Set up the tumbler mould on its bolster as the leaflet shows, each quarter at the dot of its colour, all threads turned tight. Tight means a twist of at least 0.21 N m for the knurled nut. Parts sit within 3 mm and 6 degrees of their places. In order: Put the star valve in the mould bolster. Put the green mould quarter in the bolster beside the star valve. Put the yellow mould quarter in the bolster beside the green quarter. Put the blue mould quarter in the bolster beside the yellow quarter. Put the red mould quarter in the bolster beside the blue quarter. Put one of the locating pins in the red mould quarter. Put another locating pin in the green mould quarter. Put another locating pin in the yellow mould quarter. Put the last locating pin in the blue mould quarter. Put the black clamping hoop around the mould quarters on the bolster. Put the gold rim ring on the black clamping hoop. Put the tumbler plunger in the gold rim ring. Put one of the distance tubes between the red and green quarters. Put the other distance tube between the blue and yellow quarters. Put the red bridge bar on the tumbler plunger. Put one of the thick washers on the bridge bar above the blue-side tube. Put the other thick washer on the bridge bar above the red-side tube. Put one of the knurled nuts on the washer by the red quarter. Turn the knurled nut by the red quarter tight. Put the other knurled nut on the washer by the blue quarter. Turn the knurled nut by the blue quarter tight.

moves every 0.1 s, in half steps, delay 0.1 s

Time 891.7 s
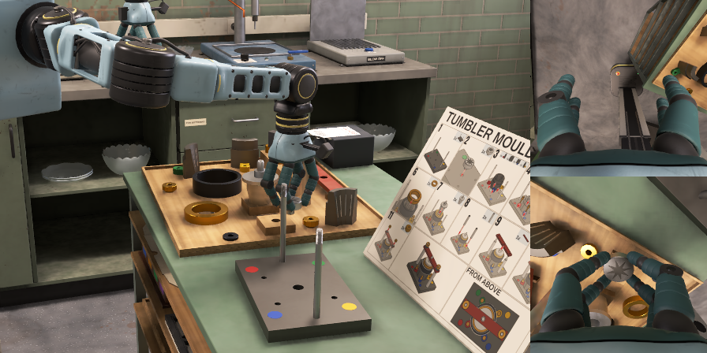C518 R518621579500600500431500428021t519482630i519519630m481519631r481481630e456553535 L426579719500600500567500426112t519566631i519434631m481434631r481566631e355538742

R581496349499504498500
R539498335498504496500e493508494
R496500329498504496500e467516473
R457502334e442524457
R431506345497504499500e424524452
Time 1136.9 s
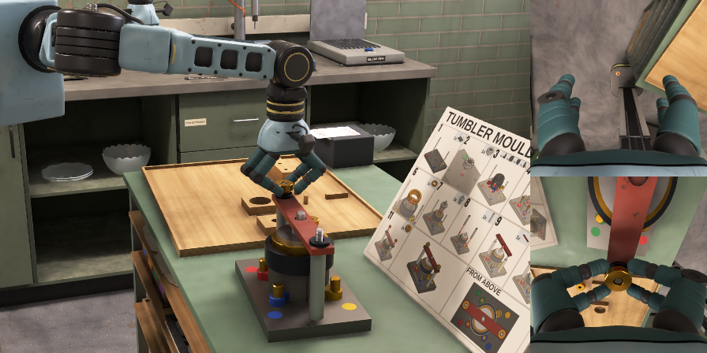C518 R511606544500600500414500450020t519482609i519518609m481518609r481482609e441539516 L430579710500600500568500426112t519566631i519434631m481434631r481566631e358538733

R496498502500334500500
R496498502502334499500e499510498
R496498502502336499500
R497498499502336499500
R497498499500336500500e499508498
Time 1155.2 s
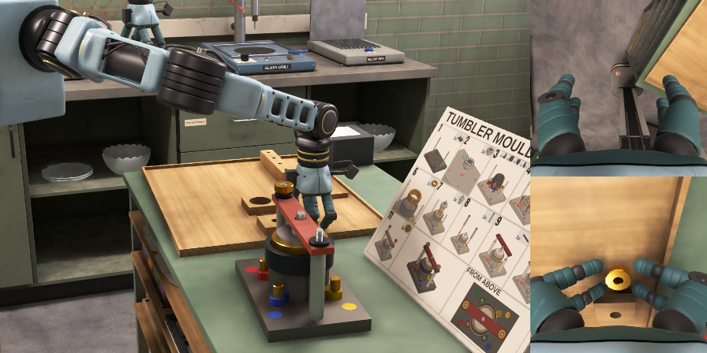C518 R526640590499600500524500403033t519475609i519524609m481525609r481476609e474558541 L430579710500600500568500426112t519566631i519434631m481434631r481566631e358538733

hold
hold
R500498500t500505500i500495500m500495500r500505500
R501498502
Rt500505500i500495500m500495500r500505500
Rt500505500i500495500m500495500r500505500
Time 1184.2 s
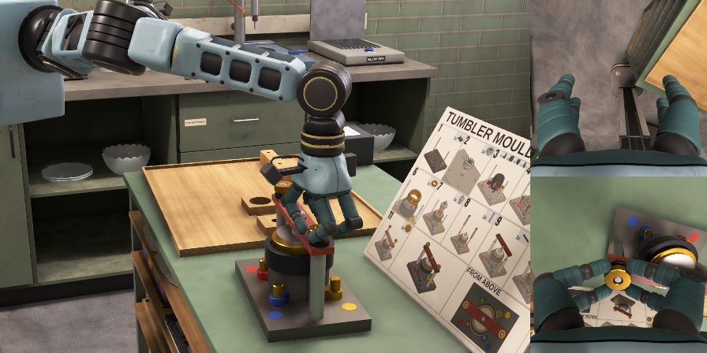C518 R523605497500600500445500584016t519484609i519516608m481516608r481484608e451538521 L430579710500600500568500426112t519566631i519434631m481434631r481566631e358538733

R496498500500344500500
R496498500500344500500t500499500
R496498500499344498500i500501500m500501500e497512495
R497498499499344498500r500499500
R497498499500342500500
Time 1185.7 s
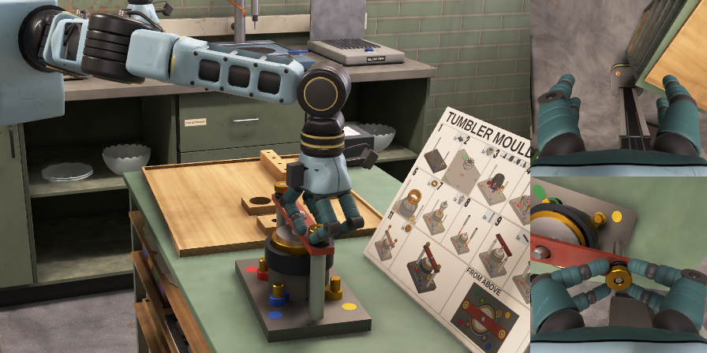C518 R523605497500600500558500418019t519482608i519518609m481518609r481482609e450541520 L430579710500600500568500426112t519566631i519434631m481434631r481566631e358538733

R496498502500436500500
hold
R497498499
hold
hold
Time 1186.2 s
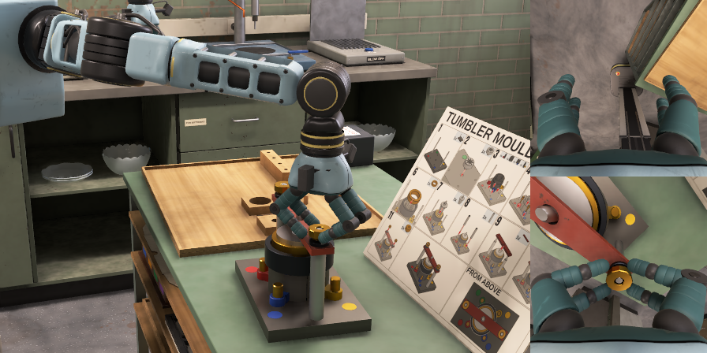C518 R523605497500600500584500446019t519482608i519518609m481518609r481482609e450542520 L430579710500600500568500426112t519566631i519434631m481434631r481566631e358538733

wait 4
R497500499
hold
hold
hold
Rt500504500i500495500m500495500r500505500
R496498502500504500500
R496498502500512500500t500504500
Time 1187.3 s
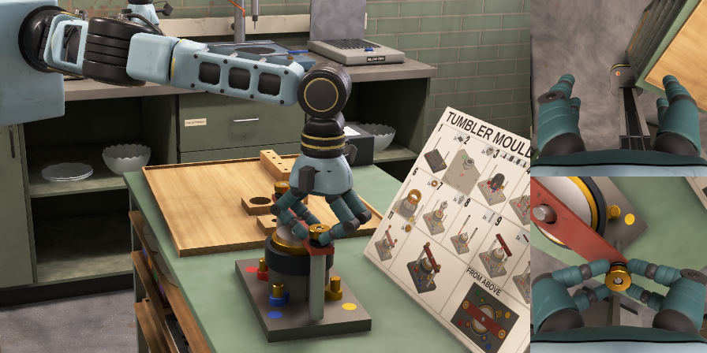C518 R523606496500600500584500446016t519484608i519516609m481516609r481484609e450542520 L430579710500600500568500426112t519566631i519434631m481434631r481566631e358538733

R496498502500524500500t500504500i500495500m500495500r500505500
R497498499502542499500t500504500i500495500m500501500r500499500
R497498499502562499500t500501499i500498498m500497498r500502498
R497498499500592500500t500503497i500494495m500493495r500507495
R496498500500620500500t500504496i500493494m500491494r500509494
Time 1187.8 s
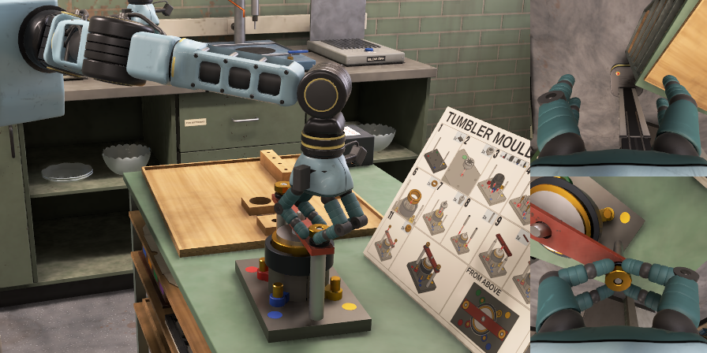C518 R523606497500600500568500427008t519488609i519511609m481513609r481487609e450542520 L430579710500600500568500426112t519566631i519434631m481434631r481566631e358538733

R496498502500638500500e503500501
R496496502500648500500t500504497i500493495m500492495r500508495
R496496502500652500500t500505497i500492494m500492494r500509494
R496496502500654500500t500505496m500491493r500509493
R496496502499654498500
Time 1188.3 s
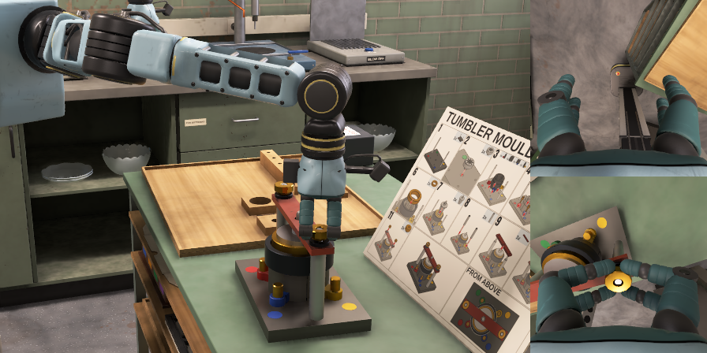C518 R523606496500600500481500402004t519489607i519509607m481510608r481490608e450541520 L430579710500600500568500426112t519566631i519434631m481434631r481566631e358538733

R498496501499654498500e503496501
R498496501500654500500t500504497m500492494
R498496501500654500500
R498496501500654500500
R498496501500654500500
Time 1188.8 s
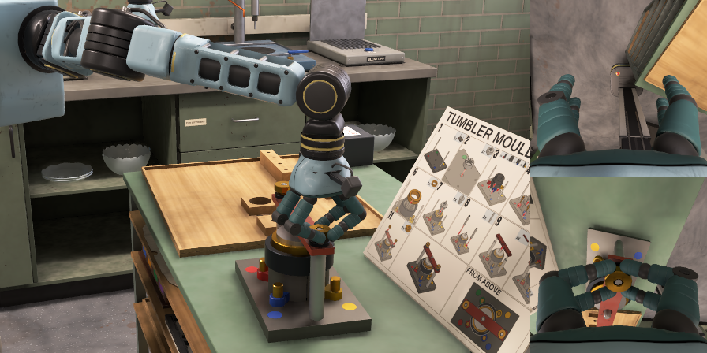C518 R523606497500600500410500457004t519489607i519509607m481510607r481490607e450540520 L430579710500600500568500426112t519566631i519434631m481434631r481566631e358538733

R498496501500654500500e504498503
R498496501500654500500
R498496501500654500500
R498496501500654500500
R498496501500654500500
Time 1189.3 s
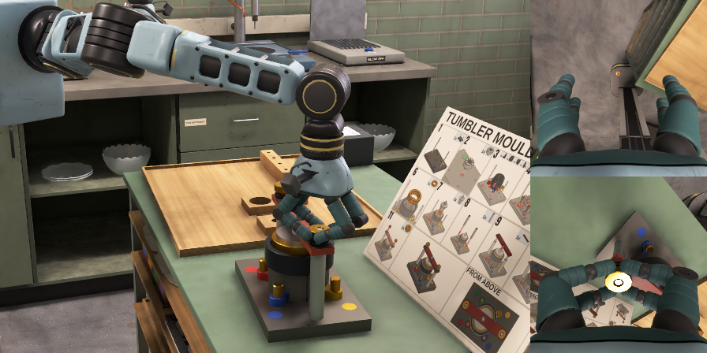C518 R523606497500600500423500564004t519489607i519509607m481510607r481490607e451539521 L430579710500600500568500426112t519566631i519434631m481434631r481566631e358538733

R497496499500654500500e506496504
R497496499500654500500
R497496499500654500500
R497496499500652500500
R497496499500652500500
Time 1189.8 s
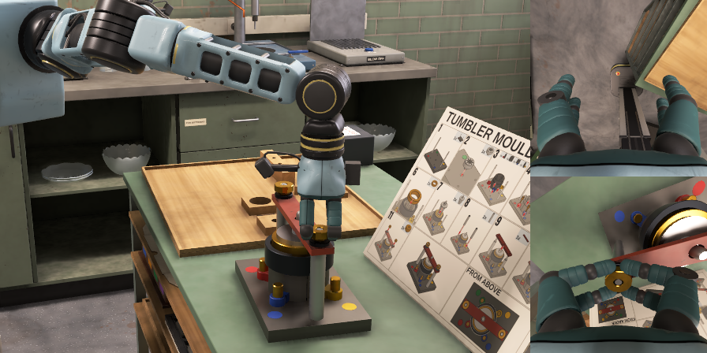C518 R523606497500600500517500599004t519489607i519509607m481510607r481490607e451537521 L430579710500600500568500426112t519566631i519434631m481434631r481566631e358538733

R498496501500654500500e507496506
R498496501502654499500
R497496499502654499500
R497496499500646500500
R496496500500608500500
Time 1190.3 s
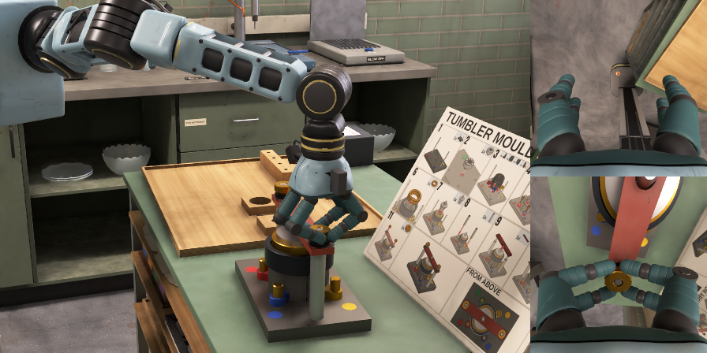C518 R523606497500600500593500536004t519489607i519509607m481510607r481490607e452535522 L430579710500600500568500426112t519566631i519434631m481434631r481566631e358538733

hold
hold
R496496500500510500500t500502499i500496496m500495497r500505496
hold
hold
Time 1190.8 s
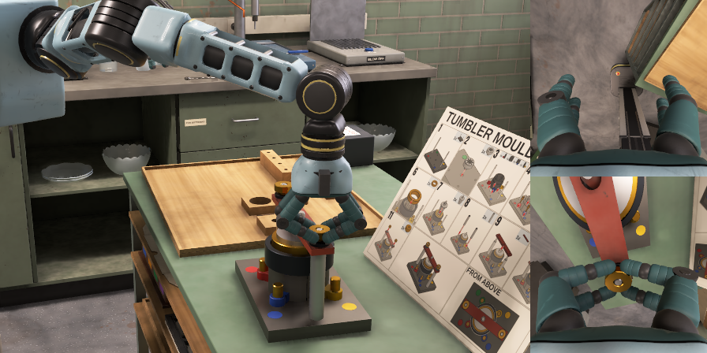C518 R523606497500600500600500500005t519489607i519510607m481510608r481490607e452534523 L430579710500600500568500426112t519566631i519434631m481434631r481566631e358538733

Ri500495496m500495497
Ri500496497m500496497r500504497
R498496501500498500500t500501499i500499499m500499499r500501499
R498496501500492500500t500499500i500501500m500501500r500499500
R496496502500474500500t500497500i500503500m500503500r500497500
R496496500502450499500t500496500i500504500m500504500r500496500
R496496500502414499500t500496500e497512495
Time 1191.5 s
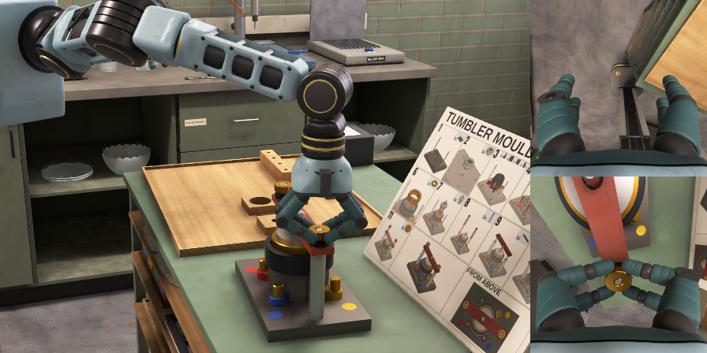C518 R523606497500600500600500501007t519488607i519511608m481511608r481488608e453534523 L430579710500600500568500426112t519566631i519434631m481434631r481566631e358538733

R497498499500382500500m500503500
R498498501500360500500i500501499
R496498502500350500500
R496498502500346500500t500501500
R496498500500344500500i500501500e497514495
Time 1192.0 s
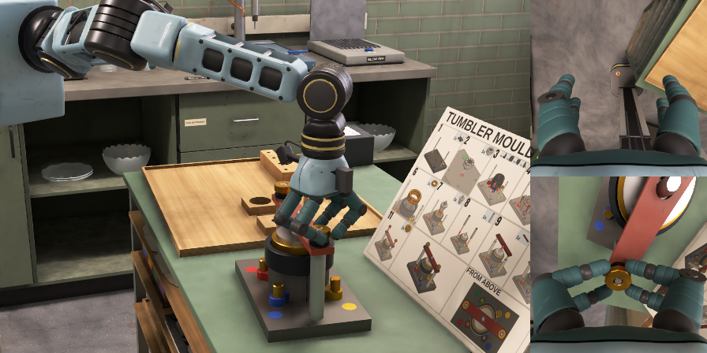C518 R523606497500600500571500571015t519484607i519515607m481516608r481484608e452536522 L430579710500600500568500426112t519566631i519434631m481434631r481566631e358538733

R497498499500344500500t500500501i500502501m500501500r500499500
R498498501500344500500t500499502m500501501r500499501
R498498501500344500500t500498501m500502501r500498501
R496498500499344498500i500501501
R496498500500342500500t500499500e496512497
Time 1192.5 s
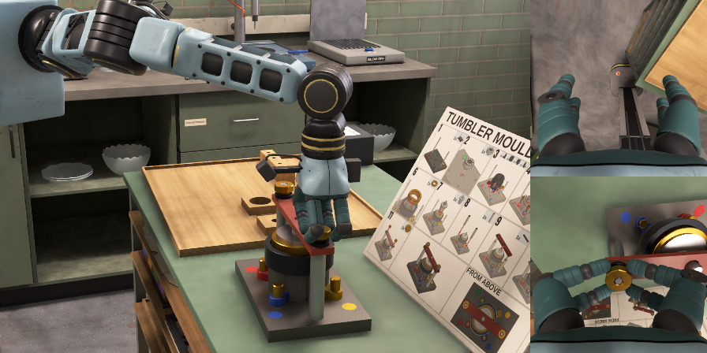C518 R523606497500600500474500596017t519483609i519517608m481517609r481484608e451538521 L430579710500600500568500426112t519566631i519434631m481434631r481566631e358538733

R496498500500342500500
R496498502500342500500
R498498501500344500500
R498498501499344498500
R497498499499344498500
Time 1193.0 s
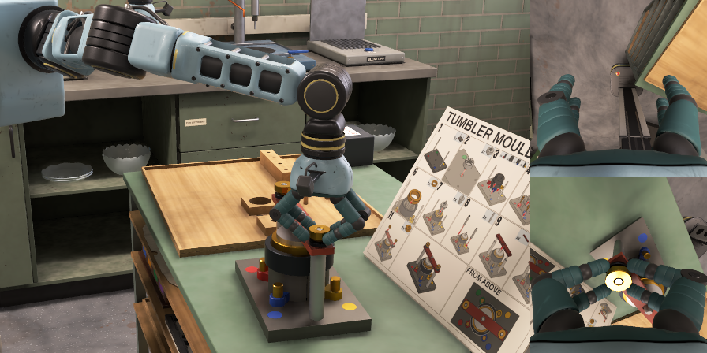C518 R523606497500600500403500524019t519483609i519517609m481518609r481483609e451539521 L430579710500600500568500426112t519566631i519434631m481434631r481566631e358538733

R496498500500344500500e498514496
R496498500500344500500
R496498502500344500500
R498498501500342500500
R498498501500342500500
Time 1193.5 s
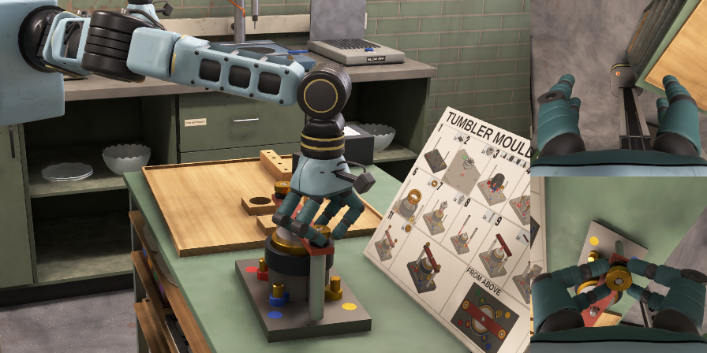C518 R523606497500600500432500427019t519483609i519517609m481518609r481483609e450541520 L430579710500600500568500426112t519566631i519434631m481434631r481566631e358538733

R497498499500342500500
R496498500500344500500
R496498500500344500500e499510498
R496498500500344500500
R498498501500352500500
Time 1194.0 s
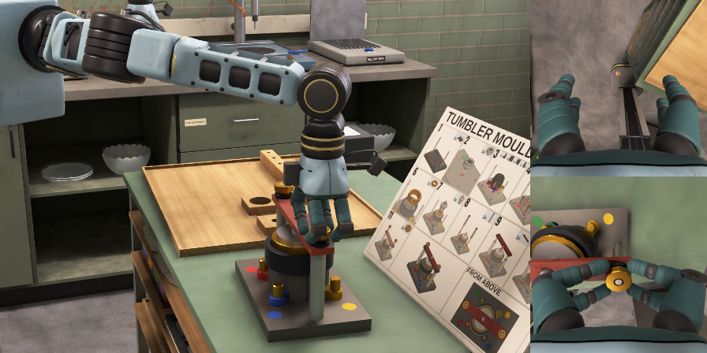C518 R523606497500600500531500405019t519483609i519517609m481518609r481483609e450541520 L430579710500600500568500426112t519566631i519434631m481434631r481566631e358538733

R498498501500390500500
hold
R496498500500472500500
R496498500
hold
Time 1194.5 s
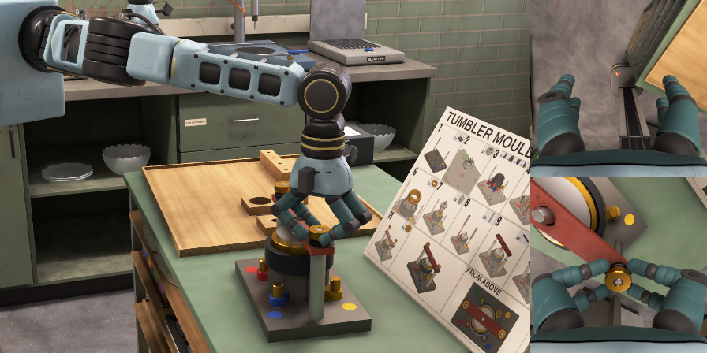C518 R523606497500600500584500446019t519483609i519517609m481518609r481483609e450542520 L430579710500600500568500426112t519566631i519434631m481434631r481566631e358538733

hold
R498498501500502500500t500505500i500495500m500495500r500505500
R498498501500506500500
R498498501500514500500t500505500m500495500
R496498500500524500500t500505500i500495500m500495500r500500501
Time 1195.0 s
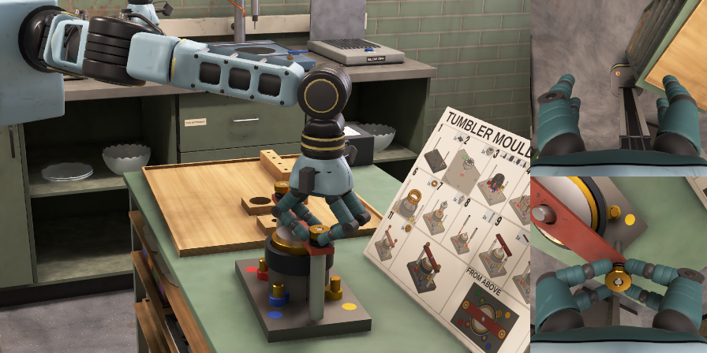C518 R523606497500600500584500445011t519486609i519514609m481514609r481486609e450542520 L430579710500600500568500426112t519566631i519434631m481434631r481566631e358538733

R496498500500542500500t500499500i500495500m500501500r500499500
R496498500500562500500t500501499i500498499m500497498r500503498
R496498500500592500500t500504496i500494495m500493494r500508495e503502501
R496498500500622500500t500508494i500491492m500488491r500512492
R496498500499642498500t500506496m500490493
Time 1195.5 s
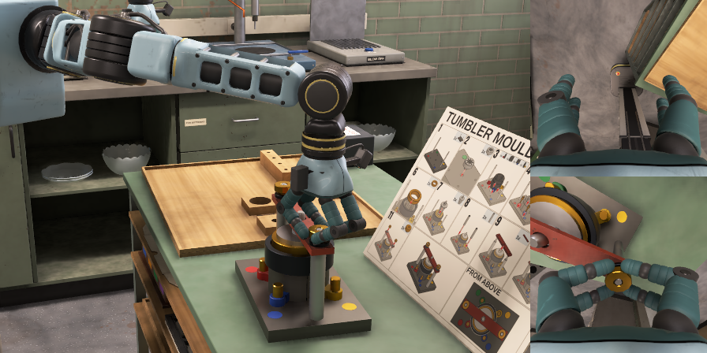C518 R523606497499600500557500418005t519489608i519510608m481512608r481488608e450542520 L430579710500600500568500426112t519566631i519434631m481434631r481566631e358538733

R496496502499652498500m500490493
R496496502499656498500t500505497i500492494r500510493
R496496502499656498500e503498501
R496496502500656500500
R496496502500658500500
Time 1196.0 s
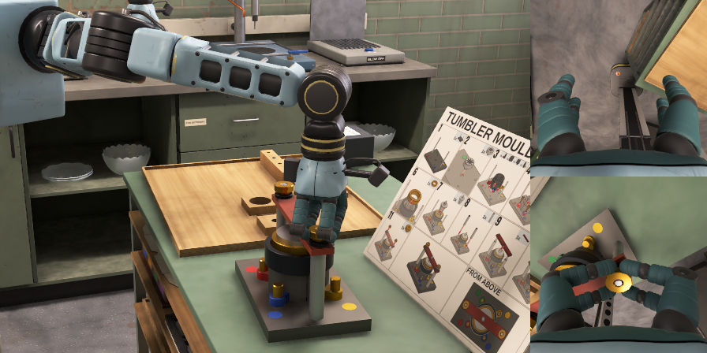C518 R523607496500600500460500408002t519491607i519509607m481511607r481489607e450541520 L430579710500600500568500426112t519566631i519434631m481434631r481566631e358538733

R496496502500658500500
R496496502499658498500
R496496502499658498500e503496501
R496494502499656498500
R496496502500656500500
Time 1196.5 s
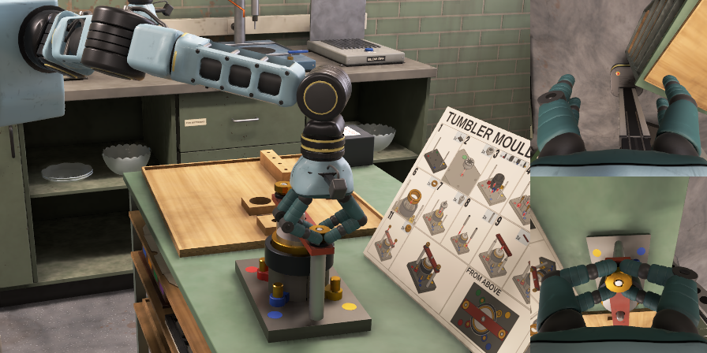C518 R523607496500600500400500491002t519491607i519509607m481511607r481490607e450539521 L430579710500600500568500426112t519566631i519434631m481434631r481566631e358538733

R496496502500656500500
R498496501500658500500
R498496501500654500500e506498504
R498496501500636500500
R498496501500614500500
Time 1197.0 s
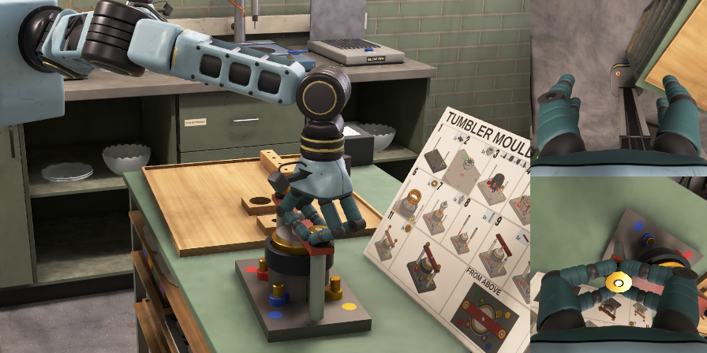C518 R523607496500600500435500576002t519491607i519509607m481511607r481490607e451538521 L430579710500600500568500426112t519566631i519434631m481434631r481566631e358538733

R498496501500596500500
R498496501500588500500
R498496501500584500500
R498494501500582500500
R498494501500582500500
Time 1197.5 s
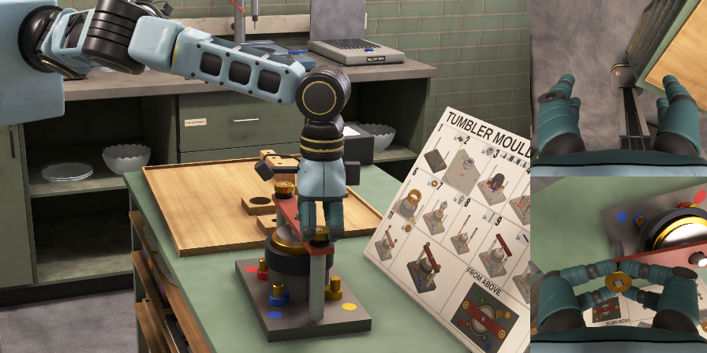C518 R523607497500600500504500600002t519490607i519509607m481511607r481490607e451537521 L430579710500600500568500426112t519566631i519434631m481434631r481566631e358538733

R498496501500580500500e505502502
R498496501500566500500t500506496i500491494m500489493r500510493
R498496501500550500500
R496498500500484500500
hold
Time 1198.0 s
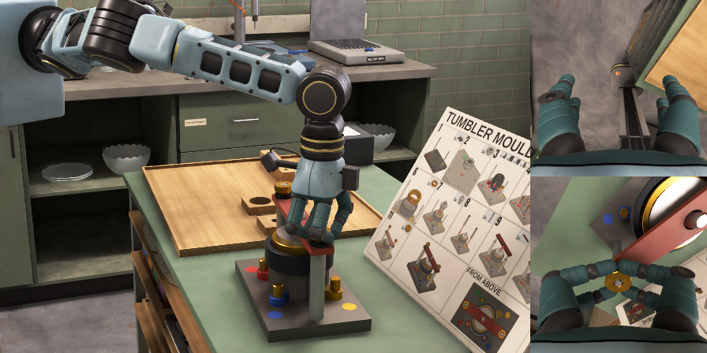C518 R523607497500600500547500588000t519491607i519507607m481510608r481491607e451536522 L430579710500600500568500426112t519566631i519434631m481434631r481566631e358538733

hold
hold
hold
R498498501500516500500
R498498501500534500500
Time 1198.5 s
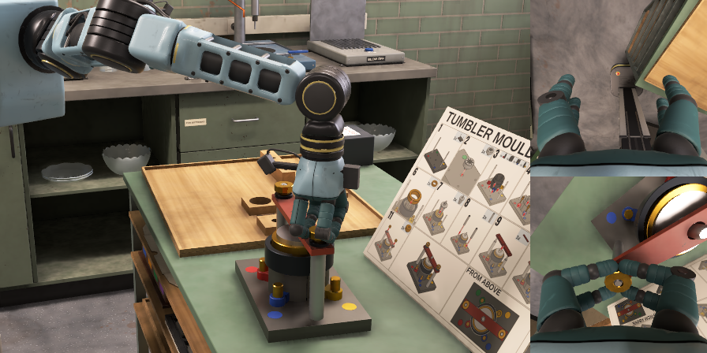C518 R523607497500600500533500594000t519492607i519508607m481510608r481490608e451536522 L430579710500600500568500426112t519566631i519434631m481434631r481566631e358538733

R498498501500548500500
R498498501500552500500
R498498501500550500500t500506496i500492493m500489492r500511492
R496498502500546500500
R496498502500534500500
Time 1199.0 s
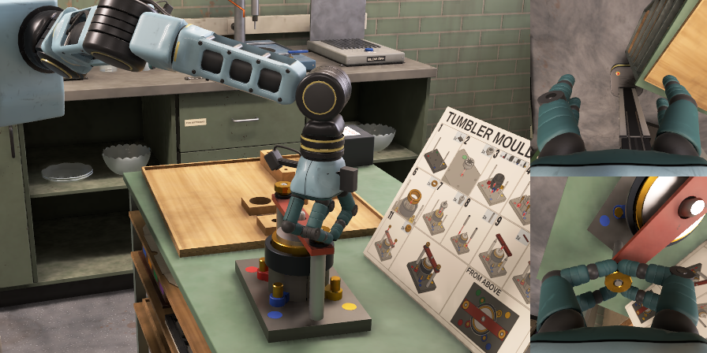C518 R523607497500600500560500580000t519491607i519507607m481510608r481491607e452536522 L430579710500600500568500426112t519566631i519434631m481434631r481566631e358538733

R496496502500524500500
R496496502500514500500
hold
hold
R496496502500504500500
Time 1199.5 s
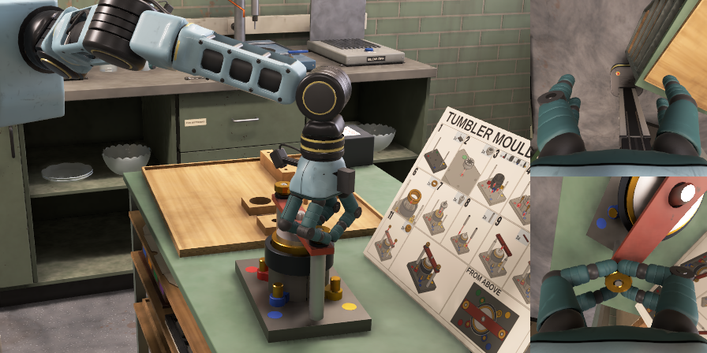C518 R523607497500600500569500572000t519491607i519507606m481510608r481492607e452535522 L430579710500600500568500426112t519566631i519434631m481434631r481566631e358538733

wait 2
Ri500492494r500509493
R496494502500502500500t500501500i500499499m500495497r500503498
R496474502t500489504i500512504m500508503r500490503
R496450506t500482505i500521506m500518505r500481505
R488420530t500481505i500522506m500519505r500480505
R477402559t500486503i500517503m500515503r500483503
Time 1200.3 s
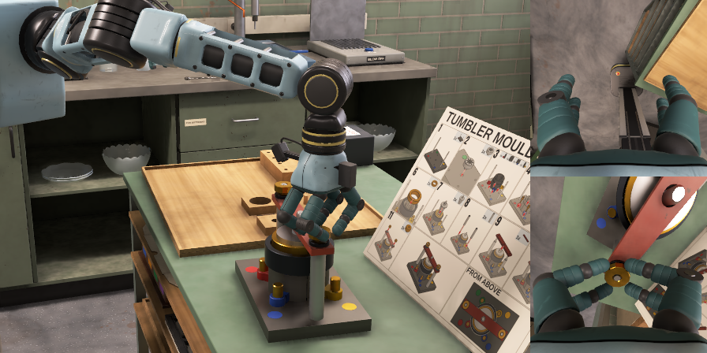C518 R523603497500600500570500572024t519479611i519518611m481519611r481481611e451534522 L430579710500600500568500426112t519566631i519434631m481434631r481566631e358538733

R469406588t500495501i500508501m500507501r500492501
R465418603i500502500m500502500r500498500e449450495
R466436605e454460497
R468454595e463470497
R473474575
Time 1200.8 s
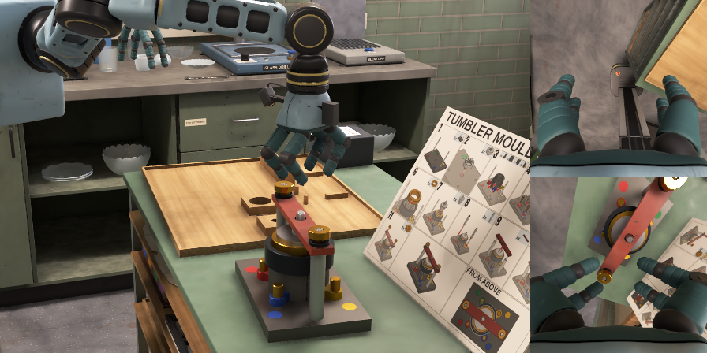C518 R518588512500600499570500571042t519471613i519529613m481529613r481471613e442524521 L430579710500600500568500426112t519566631i519434631m481434631r481566631e358538733

R478492557
R486502535
hold
hold
hold
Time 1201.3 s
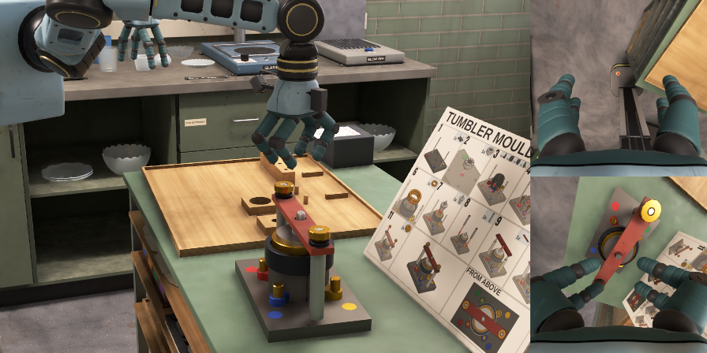C518 R515585523500600499570500571042t519471613i519529613m481529613r481471613e438521521 L430579710500600500568500426112t519566631i519434631m481434631r481566631e358538733

hold
hold
hold
hold
hold
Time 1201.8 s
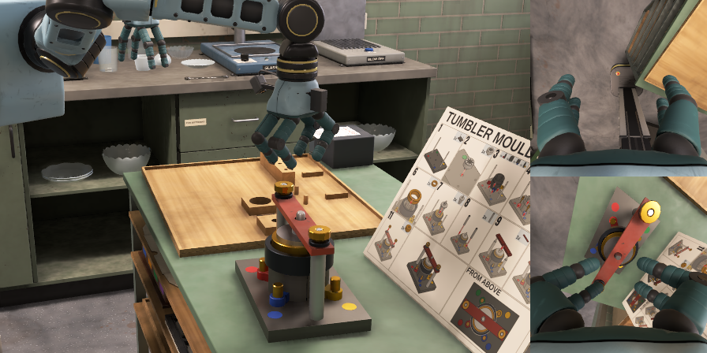C518 R515585523500600500570500571042t519471613i519529613m481529613r481471613e438521521 L430579710500600500568500426112t519566631i519434631m481434631r481566631e358538733

hold
hold
hold
hold
hold
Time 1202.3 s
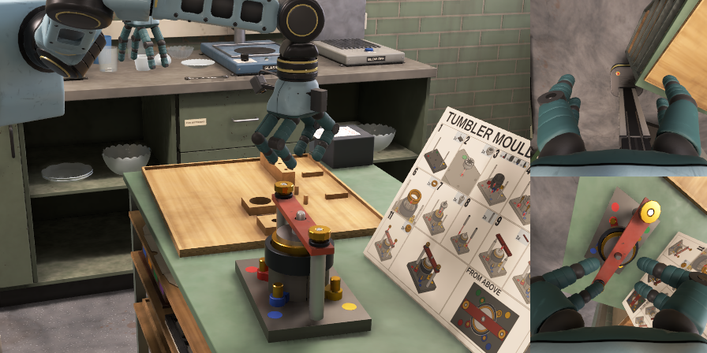C518 R515585523500600500570500571042t519471613i519529613m481529613r481471613e438521521 L430579710500600500568500426112t519566631i519434631m481434631r481566631e358538733

done
